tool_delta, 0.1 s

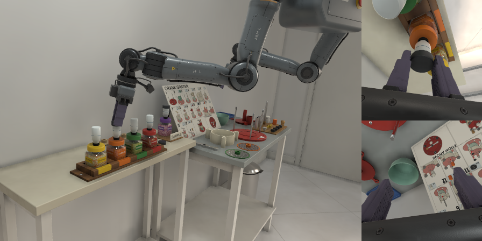R 285 169 1556, -14 96 24, -85 0 -52, 94. L -197 244 906, -20 98 -7, 35 0 -94, 34. Base. Camera 1220, 2 24 97, 100 -7 0

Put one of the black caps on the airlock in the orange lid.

R500500500 L500500501500500500510 B500500500
